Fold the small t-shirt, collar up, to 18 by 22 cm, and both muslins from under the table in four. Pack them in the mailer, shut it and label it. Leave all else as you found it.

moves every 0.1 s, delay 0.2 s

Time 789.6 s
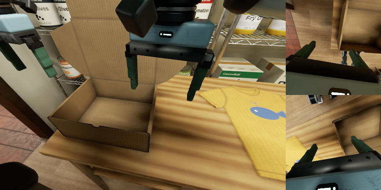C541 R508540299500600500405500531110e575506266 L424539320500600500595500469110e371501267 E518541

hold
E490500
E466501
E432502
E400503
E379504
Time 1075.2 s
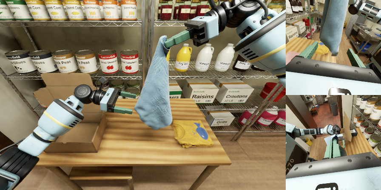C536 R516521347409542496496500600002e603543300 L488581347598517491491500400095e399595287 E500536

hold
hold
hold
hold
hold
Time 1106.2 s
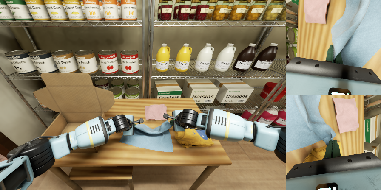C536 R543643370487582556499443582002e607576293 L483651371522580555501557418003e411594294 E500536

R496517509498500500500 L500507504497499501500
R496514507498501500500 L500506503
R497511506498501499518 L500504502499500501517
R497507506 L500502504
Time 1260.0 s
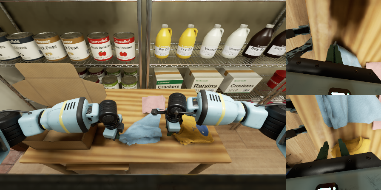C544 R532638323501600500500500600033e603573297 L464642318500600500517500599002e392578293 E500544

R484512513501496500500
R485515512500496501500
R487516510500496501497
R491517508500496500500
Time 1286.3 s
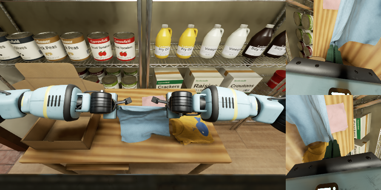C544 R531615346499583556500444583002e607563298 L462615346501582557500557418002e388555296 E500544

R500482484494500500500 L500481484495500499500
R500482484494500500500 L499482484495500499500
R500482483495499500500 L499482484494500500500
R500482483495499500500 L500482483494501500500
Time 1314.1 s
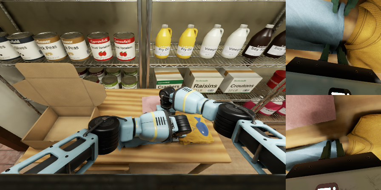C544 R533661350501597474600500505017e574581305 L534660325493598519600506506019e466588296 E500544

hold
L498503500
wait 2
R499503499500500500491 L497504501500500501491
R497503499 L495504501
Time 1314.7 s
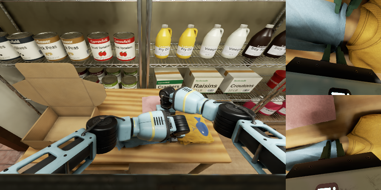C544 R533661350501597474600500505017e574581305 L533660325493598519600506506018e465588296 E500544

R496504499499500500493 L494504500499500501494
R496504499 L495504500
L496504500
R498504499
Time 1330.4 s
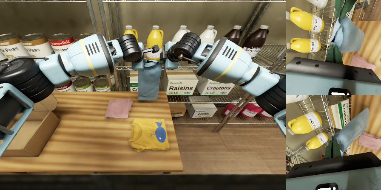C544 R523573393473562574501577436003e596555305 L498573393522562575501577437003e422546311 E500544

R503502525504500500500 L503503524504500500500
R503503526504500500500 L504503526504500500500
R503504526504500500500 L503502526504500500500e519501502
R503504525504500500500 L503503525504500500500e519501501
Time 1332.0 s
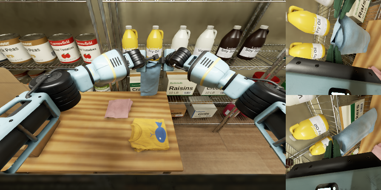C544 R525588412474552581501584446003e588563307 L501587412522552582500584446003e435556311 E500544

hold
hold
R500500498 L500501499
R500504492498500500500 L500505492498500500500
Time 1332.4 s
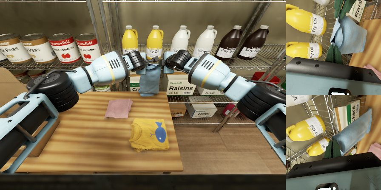C544 R525589411474554580501583444003e588563307 L501589410522554581500583445003e435556311 E500544

R500510486496500500500 L500510485496500500500
R500512482495500500500 L500511482495500500500
R500511480494500500500 L499511481494500500500
R500511479494500500500 L500510480494500500500e489499499
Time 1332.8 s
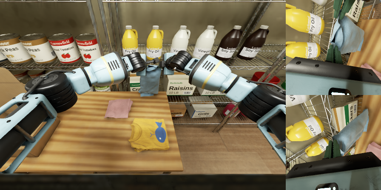C544 R525592407474557578501581441003e591564305 L501592406522557579501581442003e432557311 E500544

R500511480495500500500 L499511480495500500500e490499499
R500512481495500500500 L500512481495500500500
R500512482494500500500 L500512482494500500500
R500514482494500500500 L500514482494500500500
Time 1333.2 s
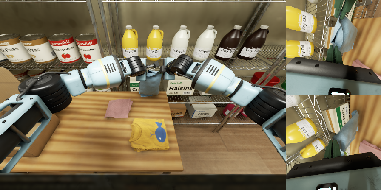C544 R525596398474562574501576435003e595566303 L501596398522563575501576436002e427557311 E500544

R500513483494500500500e507501497 L500513482494500500500
R500513483494500500500e507500497 L500513482493500500500
R500513482494500500500 L500513482493500500500
R500513482494500500500 L500513483494500500500
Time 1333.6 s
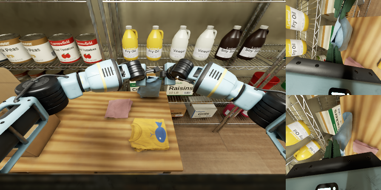C544 R525602390474569568500570429003e598567302 L501602390522569569501570429002e425559310 E500544

R500514483493500500500 L500514483494500500500
R500515483493500500500 L500514483494500500500
R500515483494500500500 L500514483493500500500
R500514483494500500500 L500515483493500500500
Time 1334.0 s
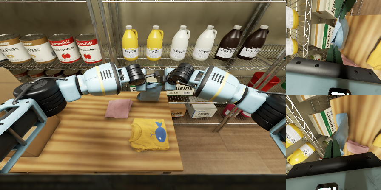C544 R526607383474575561500563423003e600568300 L501608382522575562501564423002e423561310 E500544

R500514483493500500500 L500514483494500500500
R500515483493500500500 L500515483494500500500
R500515483494500500500 L500515483493500500500
R500515484494500500500e503501498 L500515483494500500500e498502499
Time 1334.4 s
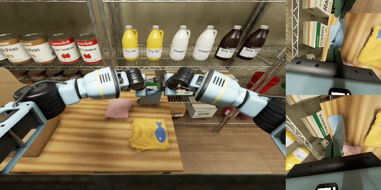C544 R525614375474580554500556417003e601571299 L501614375522580555501556417002e421564309 E500544

R500515484493499500500 L500514483494500500500
R500515484493499500500 L499515484494500501500
R500515484494500500500 L500515485493500500500
R500513487495500500500 L500513487495500500500
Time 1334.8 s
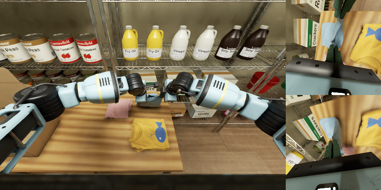C544 R526620368474585546501548412003e603572298 L501620368522585547501548413002e421566308 E500544

R500509491497500500500 L500509491497500500500
R500505495498500500500 L500505495498500500500
hold
hold
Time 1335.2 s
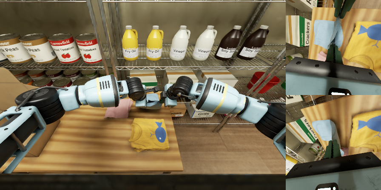C544 R526625363474587541501543410003e603574297 L501625363522588542501543410002e420568308 E500544

hold
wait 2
R499500495 L499500495
R499500489499500500500 L499500489499500500500
R500501484498500500500 L499501484497500500500
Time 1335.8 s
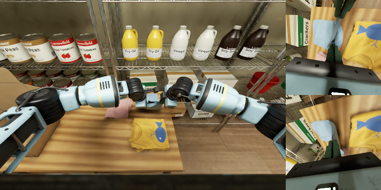C544 R526625363474588540501542409003e603574297 L501625363522588541501542409002e420568308 E500544

R499501482497500500500 L499501482497500500500
R499501485497500500500 L499501485497500500500
R499501492497500500500 L499501492
R500502500499500500500 L500502500
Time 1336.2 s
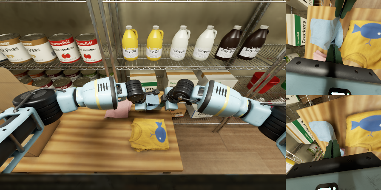C544 R525625356474589538501539408003e605574295 L501625356522589539501540408002e417569307 E500544

R499503506501500500500 L500503506
R499504512502500500500 L500504511502501500500
R499504516502500500500 L499504516503500500500
R499505519502500500500 L499505519503500500500
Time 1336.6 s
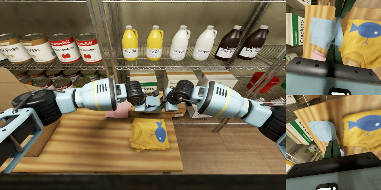C544 R525626357474589537501539408003e604575296 L501626357522590538501539408003e418569307 E500544

R499505520503500500500e492499505 L499505520502500500500
R499506519503500500500 L499506519502500500500
R499506518503500500500 L499506518503500500500
R499507517 L499507517503500500500
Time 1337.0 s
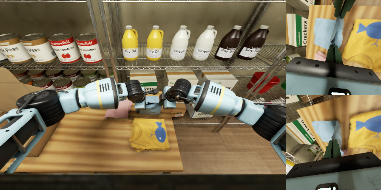C544 R525629365474588540501542409003e601575298 L500629365522588541501542409003e421570307 E500544

R499506516503500500500 L499507515503500500500
R500506515503500500500 L500507514503500500500
R500508513503500500500 L500508514503500500500
R499508513503500500500 L499508514503500500500
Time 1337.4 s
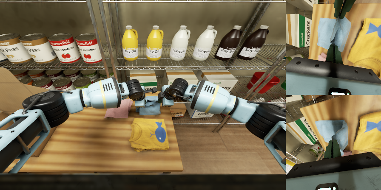C544 R524631372474586544501545411003e597577299 L500632372522587545501546411003e424572307 E500544

R499509514503500500500 L499508514503500500500
R499509514503500500500 L499508514503500500500
R500510513503501500500 L500509513503500500500e508502501
R500509513503501500500 L500510513503500500500e508502501
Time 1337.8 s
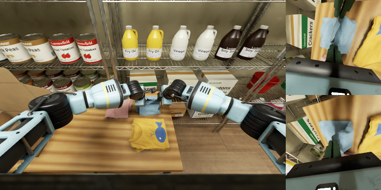C544 R524635378474584547501549413003e593579300 L500635378522585548501549413003e427574307 E500544

R499510513503500500500 L500510513503500500500e509504500
R500509514504500500500 L499510513503500500500
R500510513503500500500 L500509513503500500500
R500510512503500500500 L500510512503500500500
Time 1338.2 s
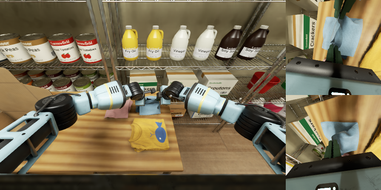C544 R524639383474582551500553415003e590581300 L499639383522583552501553415003e430575307 E500544

R500510512503500500500 L500510513503500500500
R499510512503500500500 L500510512503500500500
R500510513503500500500 L500510512503500500500
R500510512 L500510512503500500500
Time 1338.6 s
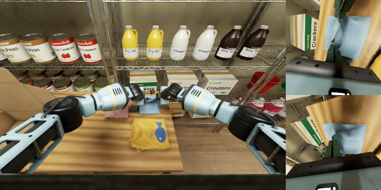C544 R523644389474580554501557417003e585583301 L499644389522580555500556417003e436578306 E500544

R501510511502500500500 L500510512
R500509509502500500500 L500508509502500500500
R500507506 L500506506
R499503503501500500500 L500503503501500500500
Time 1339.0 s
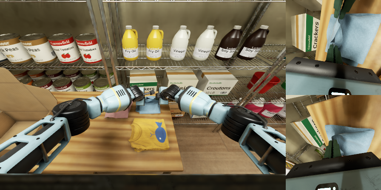C544 R524648394474578557501559419003e580584302 L499648394522579558500559419003e442580305 E500544

hold
L500500500
R501500500
hold
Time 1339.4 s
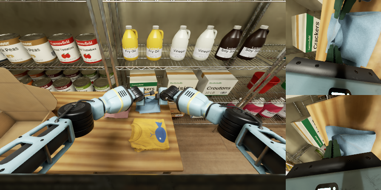C544 R523649395474577558501560420003e579585302 L499649395522578559500560420003e443580305 E500544

hold
R500501502502500500500 L500502502502500500500
R500503504504500500500 L500503504504500500500
R500506506505501500500 L501505506506500500500
R500506507507501500500 L501506507507500500500
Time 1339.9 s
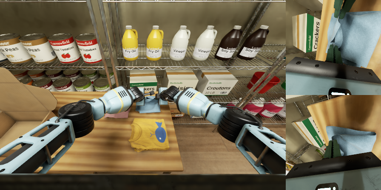C544 R523650396474576560501562422003e579586301 L499650396522576561500562422003e444581304 E500544

R500507508508500500500 L500507508508500500500
R501507507508500500500e495505498 L500507508508500500500
R500505506507500500500 L501505506506500500500
R500503504505500500513 L501504504504500500514
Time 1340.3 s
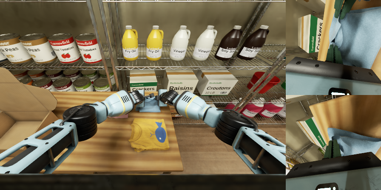C544 R524653399474569568500570429003e576588300 L499653399522569569500570429002e447584303 E500544

R500502503 L500502503
R500500503501500500520 L499499503501500500526
R499498504501500500500 L499497504502500500500
R499498505502500500503 L500497505502500500500
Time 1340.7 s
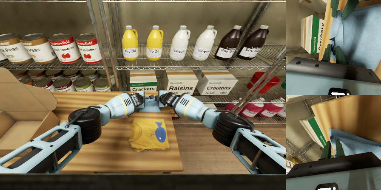C544 R524653401474566571500573432029e575589300 L499654400522567571500573432030e450585302 E500544

R500496507503500500500 L500497507503500500500
R500496507504500500500 L501496508504500500500
R500495507505500500500 L500495507505500500500
R500493506505500500500 L501493506505500500503
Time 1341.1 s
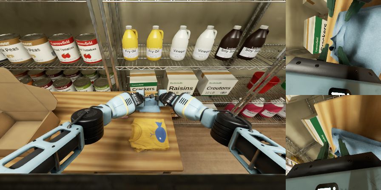C544 R523652403474563573500576435032e573589301 L499652403522563574500576435030e454585301 E500544

R500488506504500500500 L499489506504500500500
R500484506 L500484506
R501480504 L499480504
R500478500498500500500 L500478500498500500500
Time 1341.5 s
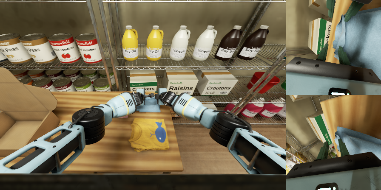C544 R523647406473559577500580439032e573589301 L499647406522559578500579439033e452584302 E500544

R500477494496500500500e517486504 L499478494496500500500
R499477489494500500500 L500477489494500500500
R501482486494500500500 L499482486494500500500e475485508
R500487487495500500500 L500487486495500500500
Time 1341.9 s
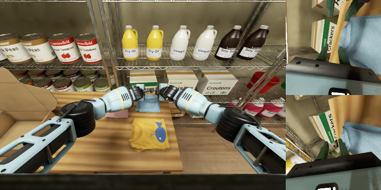C544 R523638404474562574500576435032e580584302 L499638404522563574500576435033e442579306 E500544

R500494492497500500500 L500494491
hold
R500500500
hold
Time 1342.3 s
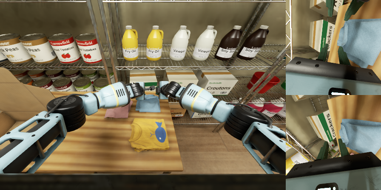C544 R523634400474566571500573432032e584582302 L499634400522566572500573432033e436575307 E500544

hold
hold
R501499497499498497500 L496499499498497498500
R501498494499495494500 L492499499496493496500
R501496490498493491500 L486498498494490494500
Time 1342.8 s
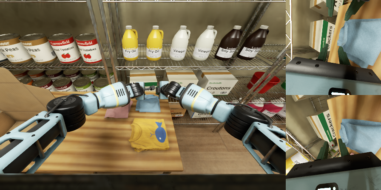C544 R523634400474566570501573432032e584582302 L499634400522566572501573432033e436575307 E500544

R501496487498491489500 L483498496493487493500
R502494486498490487500 L481497496492485493500
R503496486498490487500 L481499496492485492503
R502495486498490487500 L481499497492486492500
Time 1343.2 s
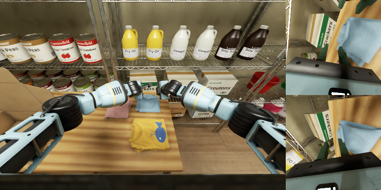C544 R524632396476571566519570431032e588578303 L493633399517571569519566427033e432575307 E500544

R502496486497490487500e504485504 L480500497492486492500
R502495486497490487500e504484504 L480500497492485492500
R502496486498490487500 L480501497492485492500
R502497486498489488500 L480501497492485493500
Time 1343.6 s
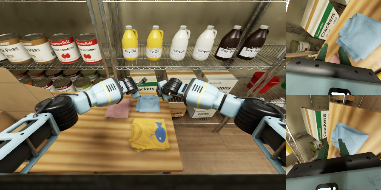C544 R525630390481577560542562434032e590572304 L485633397511577563542554427036e427575307 E500544

R502496486497488488500 L479501498493485493500
R502497486497487489500 L478502499494485493500e490498499
R502497486497485490500 L477503499495485493500e489498499
R502496486497485490500 L477502499496485494500
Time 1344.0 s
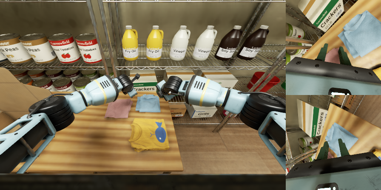C544 R526629383486582555563550441032e592567304 L476633396507582556563540434036e423575306 E500544

R502495486497485490500 L477503499496485494500
R502497485497485490500 L476505499495485493500
R502497485498485490500 L475506499495485493500
R502497486497485490500 L476506500496485494500
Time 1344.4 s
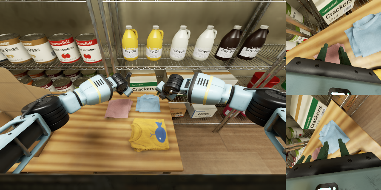C544 R527627377487587548582537456032e594563304 L466634395503585552580529448036e419576305 E500544

R502497486497485490500 L477507500496485494500
R502498486497485490500e501488501 L477507499495485494500
R501499485497485490500 L478508499495485493500
R501498486498485490500 L479508500496485493500
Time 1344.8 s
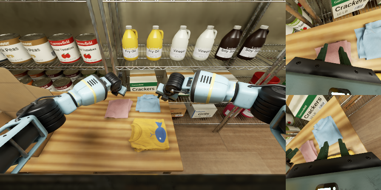C544 R528626371490590542594523475032e595559304 L455637395500589546592518466036e416577304 E500544

R501500485497485489500 L479510499496486494500
R501500486498485490500 L481511500497488495500
R500500486498484491500 L482514500498491496500
R500500487498484491500 L483519500498492497500
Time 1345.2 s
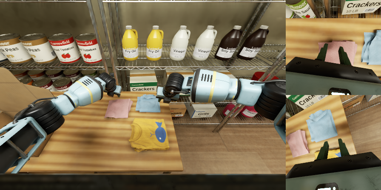C544 R529625365495593537600507496032e595556305 L447641395500591541599507485036e415579303 E500544

R500500488499485491500 L484521500498492497500
R499500489499488493500 L488519500499493497500
R500500492499491495500 L492514500499495498500
R500500496 L496506501
